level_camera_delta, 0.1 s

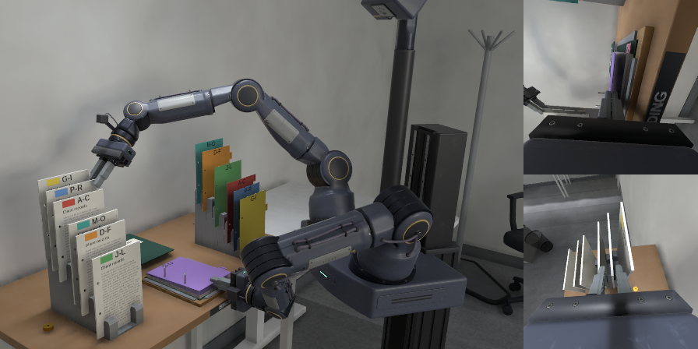R -428 403 1311, -39 71 -59, -83 1 56, 18. L -108 707 1361, -82 4 57, 4 100 -2, 0. Base. Camera 746, 1 27 96, 100 -4 0

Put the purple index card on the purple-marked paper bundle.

R500500500500500500482 L500501501500500500514 B500500500
